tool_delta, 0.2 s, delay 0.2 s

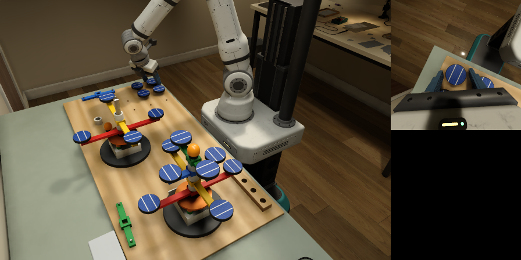R -184 627 1118, 20 91 35, 87 0 -50, 62. Camera 1508, 0 63 78, 100 0 0

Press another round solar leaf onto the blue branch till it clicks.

R499500501500500500460
